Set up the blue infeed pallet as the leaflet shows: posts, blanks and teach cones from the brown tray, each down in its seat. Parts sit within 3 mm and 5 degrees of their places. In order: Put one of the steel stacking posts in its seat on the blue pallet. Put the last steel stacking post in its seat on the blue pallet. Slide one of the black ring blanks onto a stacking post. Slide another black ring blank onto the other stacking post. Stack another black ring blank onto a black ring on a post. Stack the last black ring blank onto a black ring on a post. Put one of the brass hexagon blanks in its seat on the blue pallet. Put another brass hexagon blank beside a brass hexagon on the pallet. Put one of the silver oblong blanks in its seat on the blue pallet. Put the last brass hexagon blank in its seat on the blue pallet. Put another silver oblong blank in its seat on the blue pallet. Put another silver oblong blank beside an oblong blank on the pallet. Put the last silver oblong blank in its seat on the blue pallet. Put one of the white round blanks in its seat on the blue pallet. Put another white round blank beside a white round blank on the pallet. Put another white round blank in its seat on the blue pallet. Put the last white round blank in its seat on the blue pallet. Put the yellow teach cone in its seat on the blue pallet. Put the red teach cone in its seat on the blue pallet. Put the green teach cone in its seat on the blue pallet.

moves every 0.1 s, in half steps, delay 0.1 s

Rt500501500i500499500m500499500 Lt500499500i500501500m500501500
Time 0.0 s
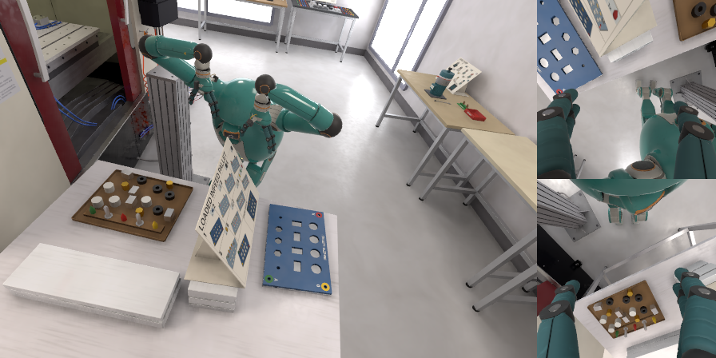C542 R449659528501600500583499444126t500425646i512574647m488574647e386616567 L511660479500600500417500556126t500575645i512426647m488426647e579632482

R492502498t500509500i500491500m500491500 L495502503t500491500i500509500m500509500
R478506495t500512500i500488500m500488500 L486504509t500488500i500512500m500512500
R454512487t500511500i500489500m500489500 L470510516t500489500i500511500m500511500
R429518481t500508499i500490499m500490499 L453516527t500492500i500511500m500511500e464490480
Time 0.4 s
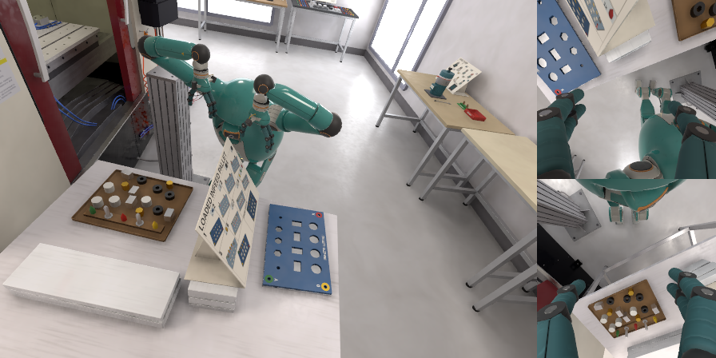C542 R446660527501600500583499444111t500435646i512563647m488563647e385617567 L509661480500600500417500556112t500565646i512436647m488436647e578632481

R414522476t500506500i500489500m500489500 L445520533t500493500i500511500m500511500e456490476
R411524476501500502500t500506500i500489500m500489500 L443522534t500494500i500511500m500511500
R426520480t500506500i500488500m500488500 L452518528t500494500i500511500m500511500
R449514487t500507500i500489500m500489500 L467512519t500494500i500511500m500511500
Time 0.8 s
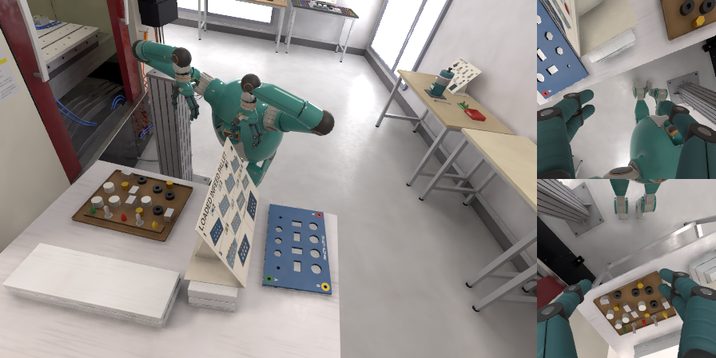C542 R428665523501600500583500444091t500443646i512551647m488551647e376624572 L498665487501600499417501556091t500557646i512449647m488449647e569629477

R474506493t500508500i500489500m500489500 L485506510501500502500t500493500i500511500m500511500
R491502496t500508500i500495500m500495500 L495502503t500492500i500504500m500504500
Rt500509500i500495500m500495500 Lt500491500i500505500m500505500
Rt500509500 Lt500491500
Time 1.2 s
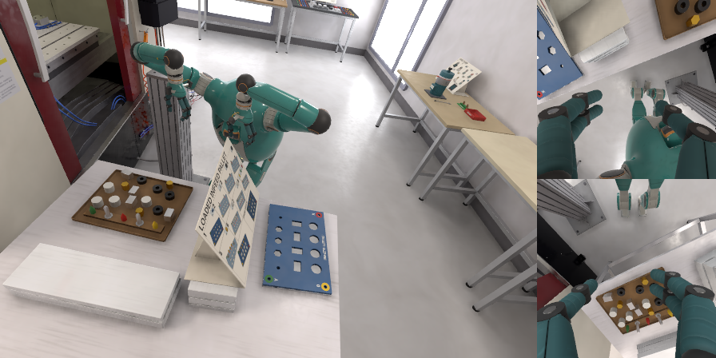C542 R423666521500600500583500444071t500452646i512540647m488540647e373627574 L494666489500600500417500556072t500548646i512459647m488459647e565627476

Rt500501500i500496500m500496500 Lt500502500i500502500m500502500
R502502499t500501500i500499500m500499500 Lt500490499i500511499m500511499
Rt500505499i500496499m500496499e500490504 L502502499t500496500i500501500m500501500e504492502
R500502500t500517497i500489498m500489498e500484507 Lt500487498i500509499m500509499e505484504
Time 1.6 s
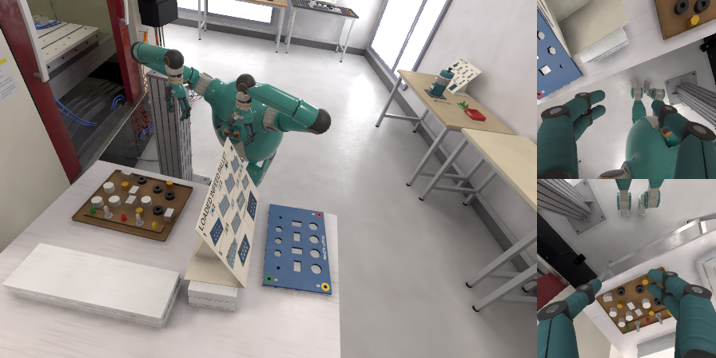C542 R423666521500600500583500444064t500457646i512537647m488537647e373627574 L494666489500600500417500556059t500541646i512465647m488465647e565627476

Rt500501500i500501500m500501500e499480510 L500502500t500500499i500496500m500496500e506476506
R500506500t500498501e500478507 Lt500502500e506472506
Rt500494501e501472509 L499504498e507466507
Re503468512 Le507458512
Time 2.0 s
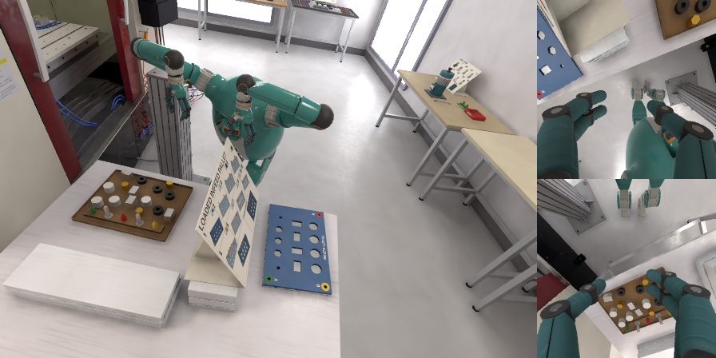C542 R423666521500600500583500444057t500462646i512536647m488536647e373623575 L494666489500600500417500556057t500538645i512464647m488464647e566623477

Re504468514 Le509456514
Re507466515 Le507456515
R500500500e510466515 L500500500e505454516
R500500500e511470514 L500500500e502458515
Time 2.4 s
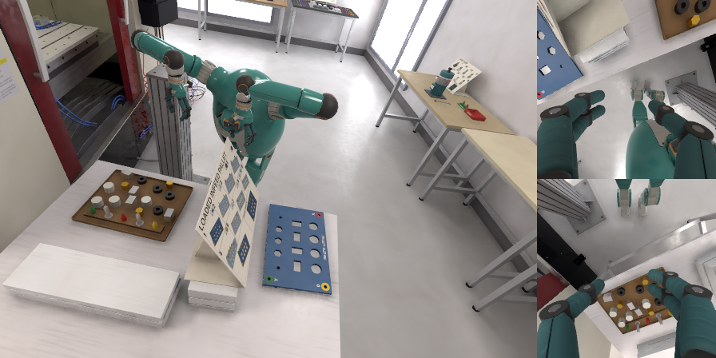C542 R423666521500600500583500444060t500461645i512538647m488538647e375614578 L494666489500600500417500556060t500539646i512462647m488462647e568611481

R500498500e511472514 Le502462515
Re509480511 L501500502e501472513
R500500500 Le502480511
hold
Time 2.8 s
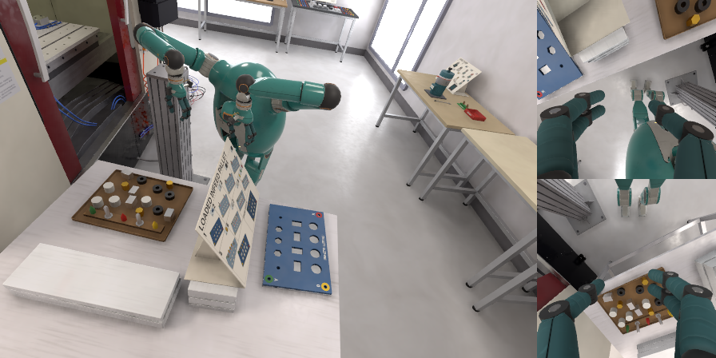C542 R423667521500600501583500444060t500461645i512538647m488538647e378609581 L495666489500600500417500556060t500539646i512462647m488462647e568604484

hold
hold
hold
hold
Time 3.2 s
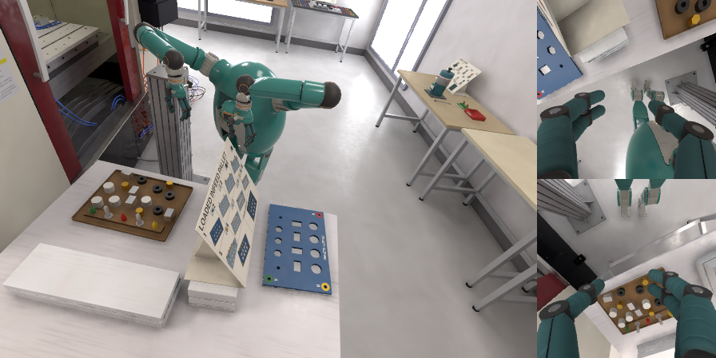C542 R423666521500600500583500444060t500461645i512538647m488538647e378609581 L495666489500600500417500556060t500539646i512462647m488462647e568604484

hold
Re504486507 L500498500
Re512470511
Re516462514
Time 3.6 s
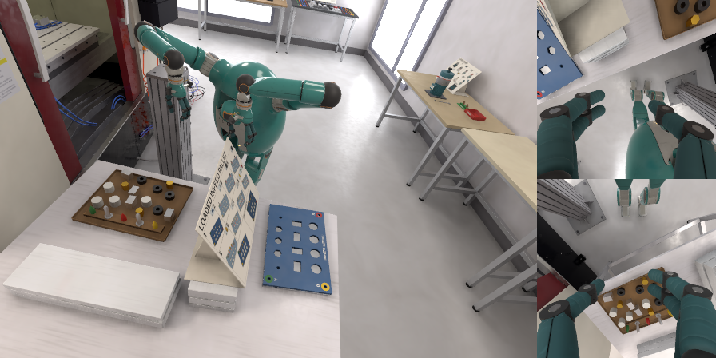C542 R423666521500600500583500444060t500461645i512538647m488538647e379605582 L494666489500600500417500556060t500539646i512462647m488462647e568604484

Re520458513
Re520460513
Re521464510
hold
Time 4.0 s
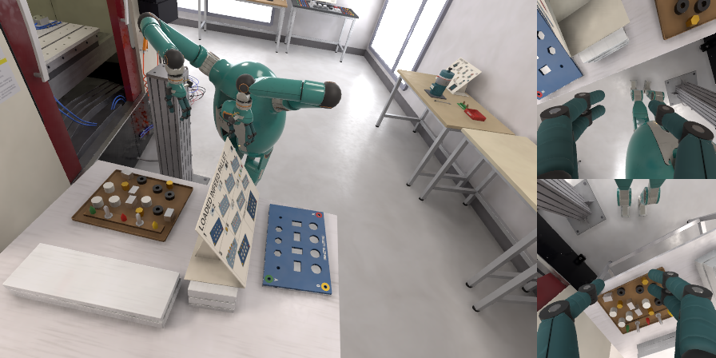C542 R423666521500600500583500444060t500461645i512538647m488538647e382599584 L495666489500600500417500556060t500539646i512462647m488462647e568604484

hold
hold
L490506504500498500500t500496500i500504500m500504500
L480514506500494500500t500488500i500512500m500512500
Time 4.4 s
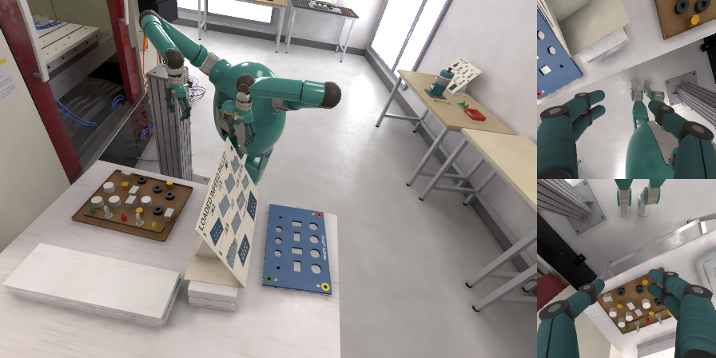C542 R423666521500600500583500444060t500461645i512538647m488538647e384597584 L494666489500600500417500556060t500539646i512463647m488463647e568604484

L465524508500490500500t500488500i500512500m500512500
L456530509500488500500t500488500i500512500m500512500
L460528508500490500500t500491500i500508500m500508500
L474520507501494502500t500491497i500507498m500507498
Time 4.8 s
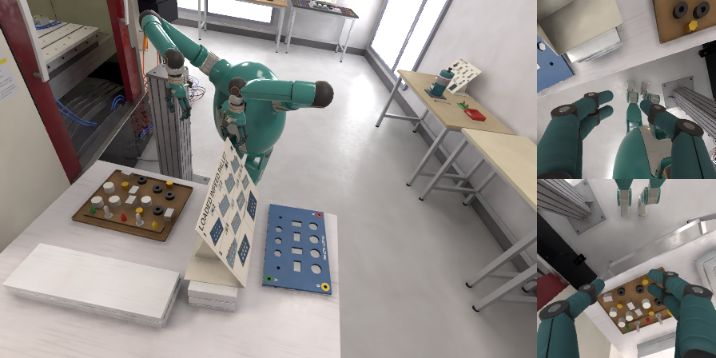C542 R423666521500600500583500444060t500461645i512538647m488538647e384597584 L486672491500600500413500549031t500525646i512476647m488476647e558603480

L489508505501496502500t500497500i500503500m500503500
L497502502t500494498i500504499m500504499
Lt500483494i500513496m500513496
Lt500499500i500501500m500501500
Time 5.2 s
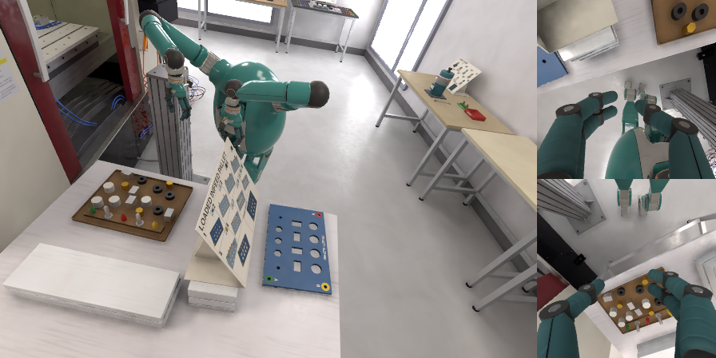C542 R423666521500600500583500444060t500461645i512538647m488538647e384597584 L484673492500600500412500547020t500518644i512481646m488481646e557603480

Lt500491497i500508498m500508498 B501500499
Lt500508504i500495503m500495503 B506500492
R500500500 Lt500506503 B517501480
B530501465
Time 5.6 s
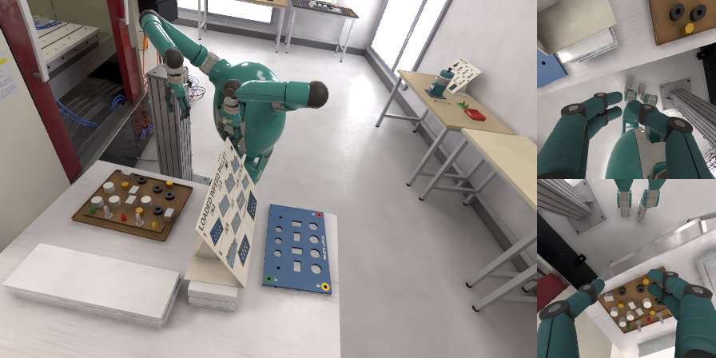C542 R421666521499600500582500443060t500461645i512538647m488538647e383597584 L482673491499600500413499549011t500513643i512485645m488485645e555603479

B542501451
B550501441
B557501433
B561500428
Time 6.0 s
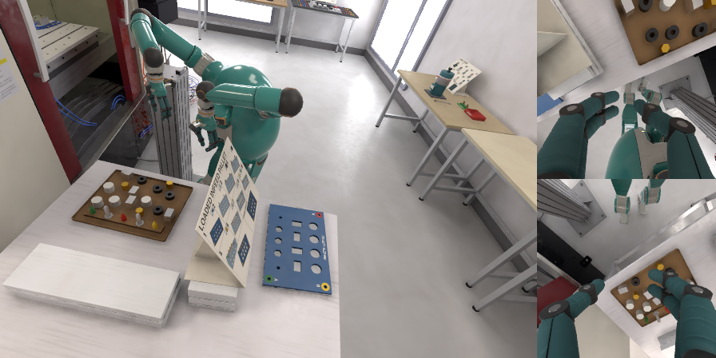C542 R397666518499600500570500429060t500461645i512538647m488538647e371597587 L452673477500600500423500564019t500518646i512482647m488482647e520603451

B562500426
B560500428
B556500433
B549500442
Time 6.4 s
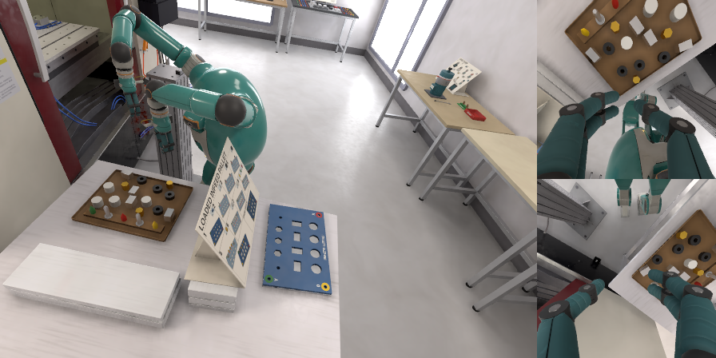C542 R372666519500600500556500417060t500461645i512538647m488538647e361597591 L417674468500600501436500577019t500519646i512482647m488482647e486603433

B539501453
B528501466
B516501480
hold
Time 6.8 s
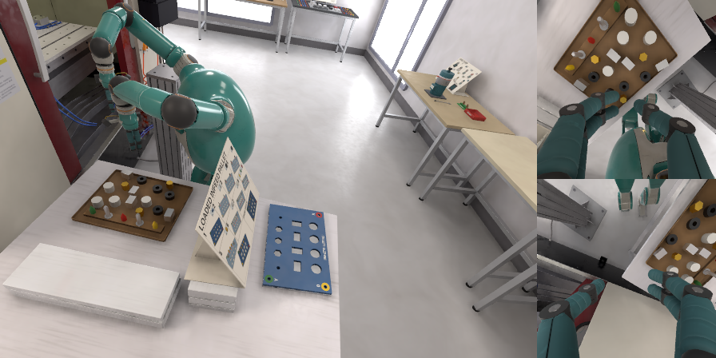C542 R354666522500600500544500410060t500461645i512538647m488538647e353597597 L393674466500600501447500585019t500519646i512482647m488482647e453603421

hold
hold
hold
hold
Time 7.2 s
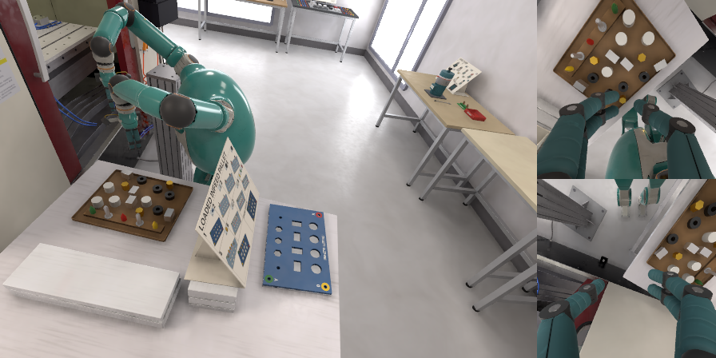C542 R355666523499600500544500410060t500461645i512538647m488538647e352597597 L394673467500600500447500585019t500519646i512482647m488482647e450603421

hold
hold
hold
R500500500 L495510489500496500500
